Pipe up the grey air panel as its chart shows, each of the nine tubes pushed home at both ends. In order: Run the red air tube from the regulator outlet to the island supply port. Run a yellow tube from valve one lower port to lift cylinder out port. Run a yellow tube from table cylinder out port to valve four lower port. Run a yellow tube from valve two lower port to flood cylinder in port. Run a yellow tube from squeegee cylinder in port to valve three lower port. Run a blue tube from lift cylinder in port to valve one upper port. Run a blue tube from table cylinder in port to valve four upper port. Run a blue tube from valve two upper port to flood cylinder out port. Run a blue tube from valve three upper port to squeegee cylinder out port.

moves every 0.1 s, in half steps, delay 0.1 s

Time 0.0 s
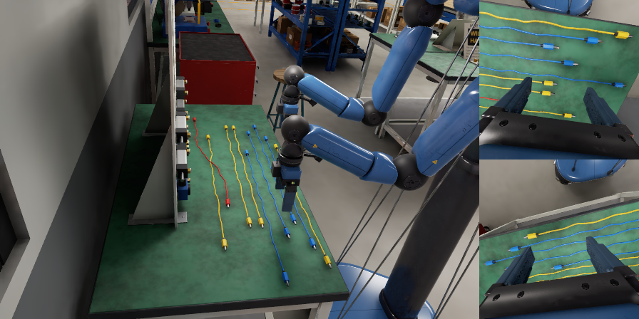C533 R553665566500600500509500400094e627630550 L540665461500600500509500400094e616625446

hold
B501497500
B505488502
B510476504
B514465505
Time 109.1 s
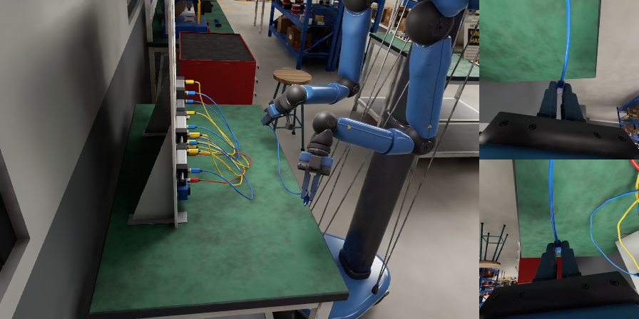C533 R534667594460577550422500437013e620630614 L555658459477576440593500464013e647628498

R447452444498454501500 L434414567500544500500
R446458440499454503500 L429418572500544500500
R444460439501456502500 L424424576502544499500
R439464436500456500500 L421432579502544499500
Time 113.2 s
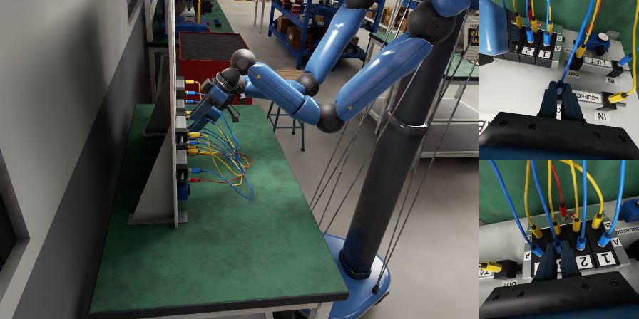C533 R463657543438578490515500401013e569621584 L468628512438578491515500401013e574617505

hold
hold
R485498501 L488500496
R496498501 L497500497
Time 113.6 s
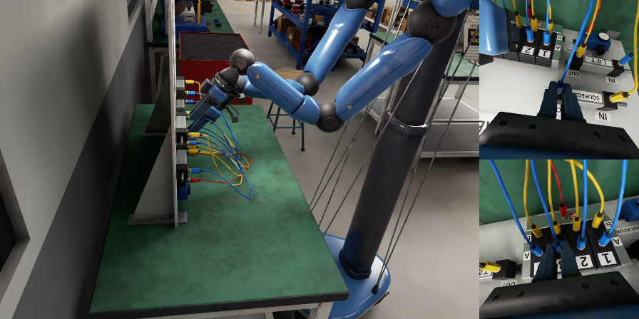C533 R463657543438578490515500401013e568621584 L468628512438578491515500401013e573617505

R501498502 L501500497
R503498503 L504500499
hold
hold
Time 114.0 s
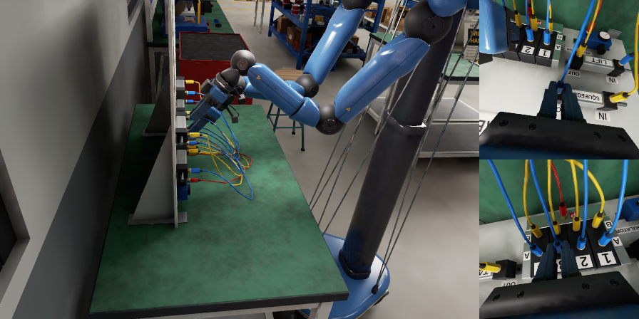C533 R463657543437577490515500401013e571623585 L468628512437577491515500401013e575618505

R503498501500502500510 L504500499500500500510
R503498503500502500509 L504498499500500500509
hold
hold
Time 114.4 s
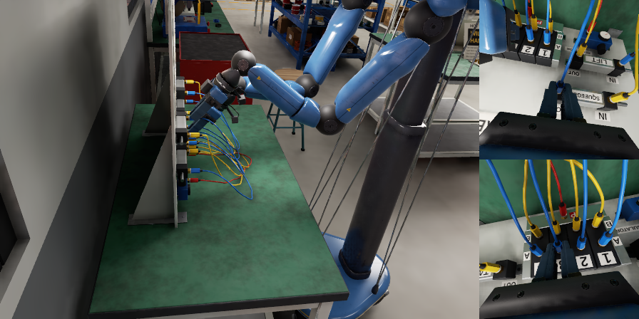C533 R463657543437577490515499401013e571623585 L468628512437577491515501401019e576618505

hold
R503498501
R504496501 L503498501
R522484501 L517490501
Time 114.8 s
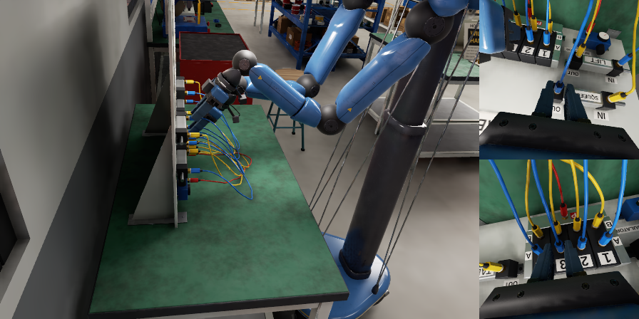C533 R464657543437577490515500401022e571623585 L468627512437577491515500401022e576618505

R544472506 L537480504
R573462509 L560474509
R593460513 L578476512
R597466520 L593488513
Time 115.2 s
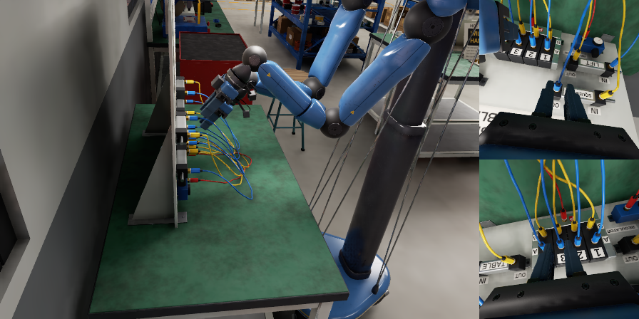C533 R475650545437577490515500401022e578626588 L478623514437577491515501401022e580621505

R594474530 L601502511
R589476550500500500500 L600516502
R581474572500500500538 L597528495500500500538
R574472589 L595534487
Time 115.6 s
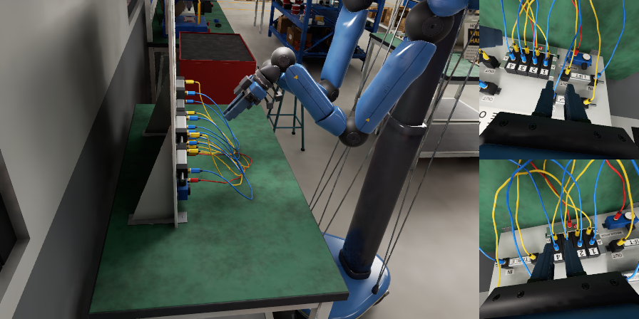C533 R496644554436576490515499401022e594630596 L500625515436577491515501401022e596627504

R569472597 L591536482
R561474593 L582534479
R550476587 L571530478
R536482568 L551524483
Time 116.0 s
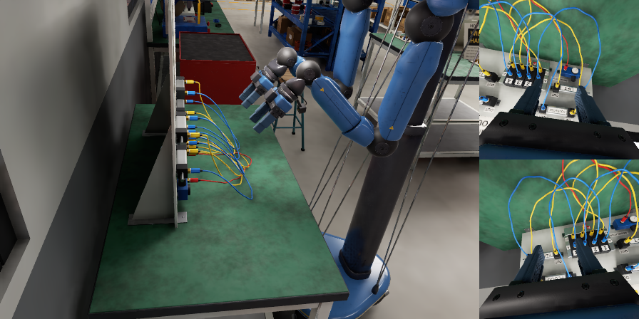C533 R510638575436576490515499401061e611631606 L519632511436576491515501401060e618631498

R525488549 L536520488
R511494526 L517512494
hold
hold
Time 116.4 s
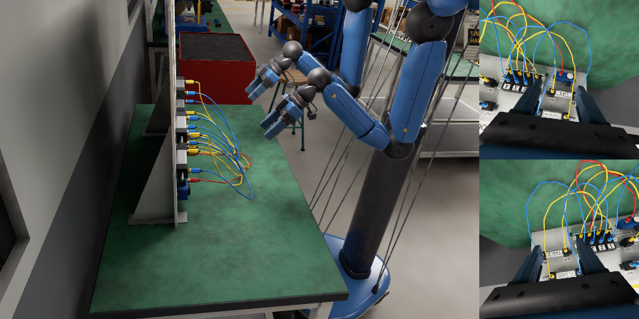C533 R515635583436577490515499401060e619630607 L526635509436576491515501401060e629631495

L500500500
R501500502
hold
hold
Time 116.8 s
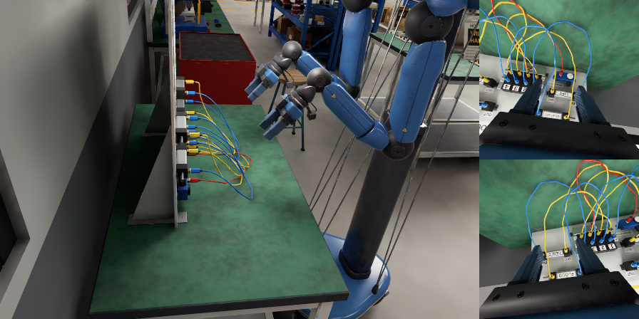C533 R514636584437577490515500401060e619630607 L526636509436577491515501401060e629631495

L503498501
hold
L500500500
hold
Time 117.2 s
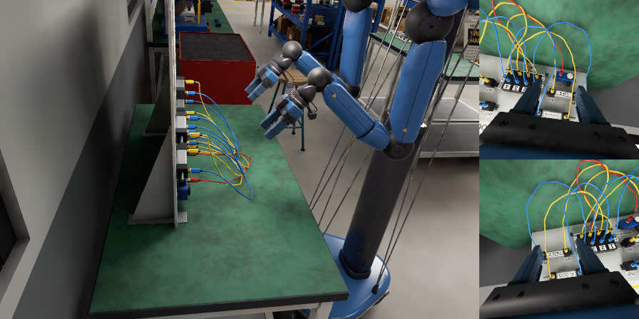C533 R515636584437577490515500401060e619630607 L526635510436577491515501401060e629631495

hold
hold
hold
hold
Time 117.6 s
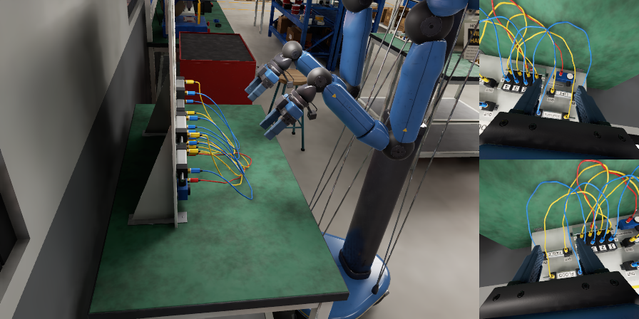C533 R515636584436577490515500401060e619630607 L526635509436577491515501401060e629631495

hold
